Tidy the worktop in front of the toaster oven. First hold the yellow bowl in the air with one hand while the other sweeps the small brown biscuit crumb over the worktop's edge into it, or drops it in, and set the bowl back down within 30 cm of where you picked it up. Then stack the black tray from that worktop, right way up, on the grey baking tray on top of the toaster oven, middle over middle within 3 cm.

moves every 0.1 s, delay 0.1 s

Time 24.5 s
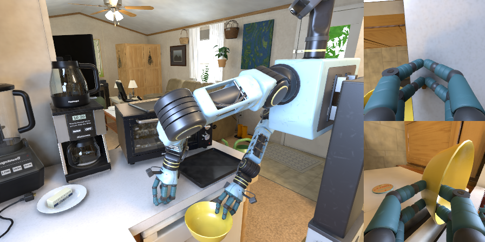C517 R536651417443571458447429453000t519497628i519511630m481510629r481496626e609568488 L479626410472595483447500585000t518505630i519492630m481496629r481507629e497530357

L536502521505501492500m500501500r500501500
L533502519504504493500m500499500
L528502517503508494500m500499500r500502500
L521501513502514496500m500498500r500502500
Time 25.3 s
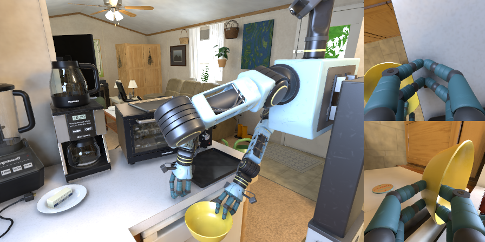C517 R536651417443571458447429453000t519497628i519511630m481510629r481496626e609568488 L493627419480598493467500594000t518505630i519492630m481495628r481508628e497533358

L509500505500525500500i500503499
L509500504500525500500
L509500503500526500500t500499499
L510500503500525500500
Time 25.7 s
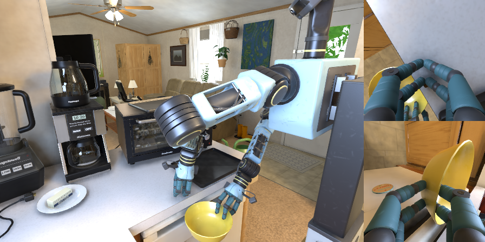C517 R536651417443571458447429453000t519497628i519511630m481510629r481496626e609568488 L495627421479598499493500600000t518505630i519492630m481495629r481509629e497533358

L512501502500524500500m500499500r500500501
L520501499500518498500
L526499497499511495500
L526493496499506495500t500503500i500499499m500495501r500504501
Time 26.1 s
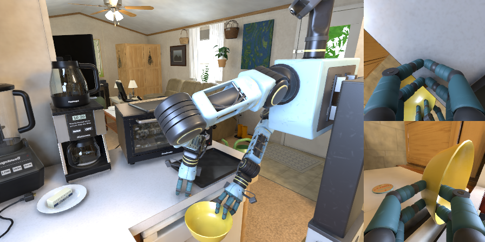C517 R536651417443571458447429453000t519497628i519511630m481510629r481496626e609568488 L499627422480598504516500599000t518506630i519492630m481494629r481509629e497532357

L519487496t500511501i500491500m500487502r500512502
L511487498t500515501i500486501m500483502r500515502
L506491499t500513501
Lm500493501r500506501
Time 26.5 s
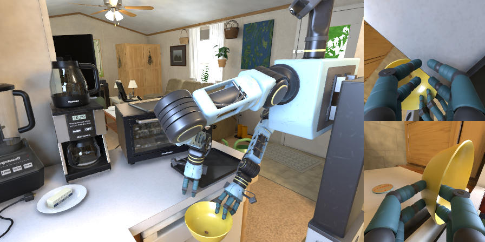C517 R536651417443571458447429453000t519497628i519511630m481510629r481496626e609568488 L504624421484599503520500598018t518518631i519483631m481481631r481520631e497529356

Lt500502500i500497500m500498500r500501500
Lm500501500
Rt499520489i500460463r500523486 Lt500499500r500499500
R502498499 L500497499t500507500i500493500m500493500r500506500
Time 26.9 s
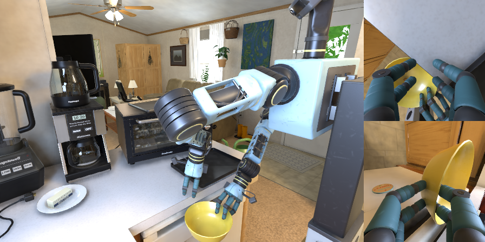C517 R536651417443571458447429453000t519497628i519511630m481510629r481496626e609568488 L504623420484599503520500598027t518522631i519479631m481477631r481523631e497529356

R507497492 L492490493m500493500
R512493485 L481481486
R514478484 L469471479500500500500m500498500
R511461487e496487516 L461464474
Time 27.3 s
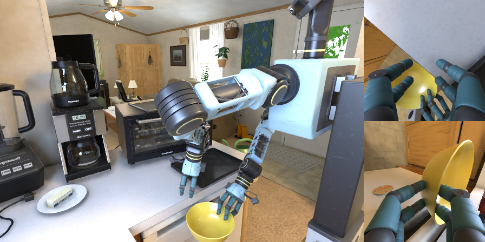C517 R539649414443571458447429454000t518497629i519511629m481510629r481496626e610569488 L499619417484599503520500598040t518528631i519472631m481471631r481528631e498521353

R505445495 L457460471m500501500r500499500e519446482
R499436503 L455458470t500499500r500499500e523449483
R491433514 L454458470e526455482
R484434523 L454458469e526460486
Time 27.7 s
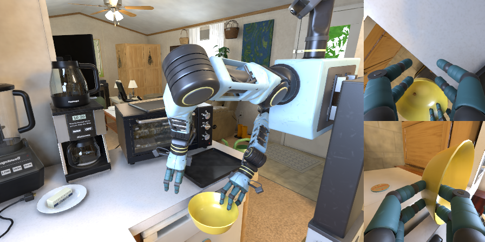C517 R539631414443571458447429454000t518497629i519511629m481510629r481496626e606560496 L485607408485599503520500598040t518528631i519472631m481472631r481528631e504505347

R475439530499501500500 L454457469
R468445534499503500500 L455458470
R458456536500507501500 L459461473
R449467536500511501500 L466467477
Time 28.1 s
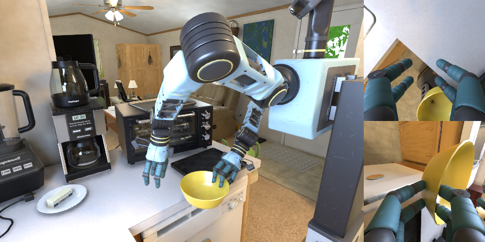C517 R531615423443571459445430455000t518497629i519511629m481510629r481496626e603547503 L472595400485599503519500598040t518528631i519472631m481472631r481528631e510496345

R442479536500515501500 L478477484
R439487534499516501500e483488484
R443497531499516502500 L496494496
R452507526500514502500
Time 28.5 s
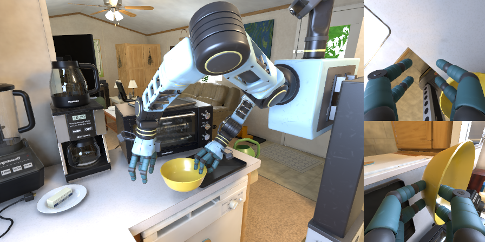C517 R510609435437571469438430464000t518497629i519511629m481510629r481496626e597538500 L465589395485599504520499598040t518528631i519472631m481472631r481528631e514493343

R468517518500510502500
R484524510e500526483
R495525504e503526487
R501522502e504522490
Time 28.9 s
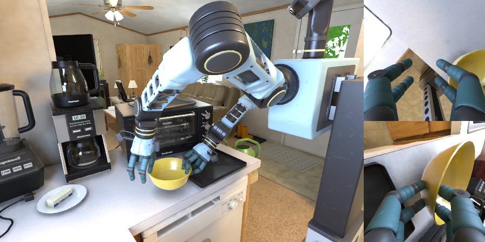C517 R502615440434571475436429469000t518497629i519511629m481510629r481496626e595544495 L464588395485599503519500598040t518528631i519472631m481472631r481528631e514493343

R502515501e502514493
Re501508496
hold
hold
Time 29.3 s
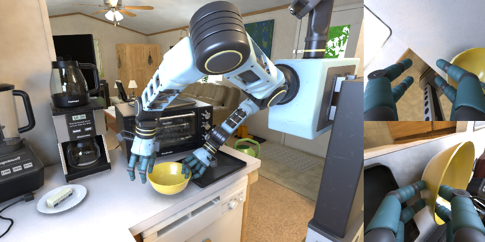C517 R502619440434571475436429470000t518497629i519511629m481510629r481496626e596547493 L464588395485599503519500598040t518528631i519472631m481472631r481528631e514493343

hold
hold
hold
Rt500520488i500460462m500464469r500522487
R503498499
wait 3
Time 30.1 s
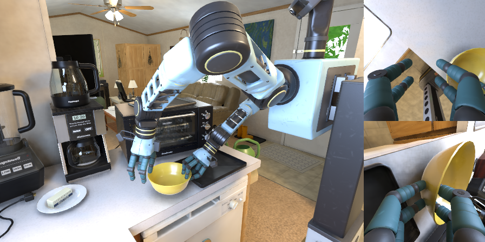C517 R502619440434571475436429469000t519497629i519511629m481510629r481496626e596547493 L464588395485599503519500598040t518528631i519472631m481472631r481528631e514493343

Rt500515492i500467474m500470479r500517491
Rt500505497i500487493m500489494r500506497
Rt500499500i500501500m500501500r500499500
Rt500497500i500503500m500503500r500497500
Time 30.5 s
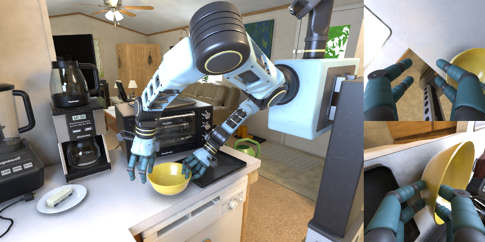C517 R502619440434571475436429470000t519496629i519512630m481511629r481495627e596547493 L464588395485599503519500598040t518528631i519472631m481472631r481528631e514493343

Rt500495501i500504500m500504500r500495501
Rt500482501i500512500m500513500r500484502
Rt500482501i500514500m500512501r500482503
Rt500488501i500507501m500507501r500488503
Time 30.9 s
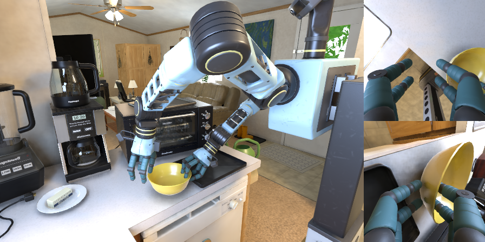C517 R502619440433570475437429470025t519481630i519522630m481521630r481482629e596548493 L464588395485599503519500598040t518528631i519472631m481472631r481528631e514493343

Ri500501501
Rt500500501m500500501
R502498500
R505491501
R508483503
